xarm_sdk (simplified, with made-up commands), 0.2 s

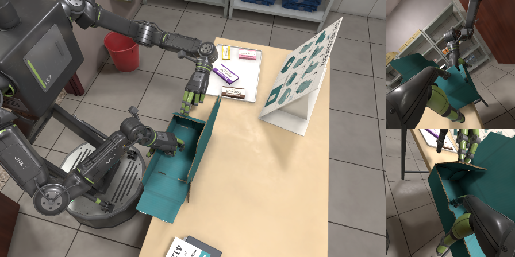R 456 -31 822, -5 -7 -100, 80 59 -8, 96, tips 15 -17 120, 24 106 124, 6 106 125, -10 40 66, -21 39 60. L 496 138 896, -1 -50 -87, 2 86 -50, 96, tips 15 12 123, 24 -105 125, 6 -104 126, -10 -40 66, -21 -39 60. Base. Camera 706 -499 1759, -16 53 -83, 96 29 0
right.set_servo_cartesian([455.9, -31.3, 821.5, -175.5, 1.3, 126.3])
right.set_gripper_position(850)
right.move_thumb(14.5, -17.2, 119.6)
right.move_index(23.5, 106.3, 123.8)
right.move_middle(6.1, 106.4, 125.2)
right.move_ring(-9.8, 40.1, 65.9)
right.move_little(-20.9, 39.0, 59.6)
left.set_servo_cartesian([496.1, 138.5, 895.8, -149.9, 0.0, 178.4])
left.set_gripper_position(850)
left.move_thumb(15.2, 12.2, 122.7)
left.move_index(23.6, -104.6, 124.7)
left.move_middle(6.1, -103.5, 125.6)
left.move_ring(-9.7, -40.1, 65.9)
left.move_little(-21.1, -39.0, 59.7)
base.move(0.0, 0.0, 0.0)

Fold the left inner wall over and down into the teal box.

right.set_servo_cartesian([450.7, -34.1, 809.4, -172.1, 0.9, 126.6])
right.set_gripper_position(847)
right.move_thumb(14.5, -16.5, 119.9)
right.move_index(24.3, 106.9, 123.9)
right.move_middle(8.1, 101.4, 127.2)
right.move_ring(-9.8, 40.2, 65.9)
right.move_little(-20.6, 39.0, 59.6)
left.set_servo_cartesian([495.5, 119.7, 884.0, -156.4, 0.2, 178.4])
left.move_thumb(15.3, 5.2, 123.7)
left.move_index(23.6, -100.8, 124.9)
left.move_middle(6.6, -102.0, 125.1)
left.move_ring(-9.8, -40.3, 65.9)
left.move_little(-20.8, -39.0, 59.7)
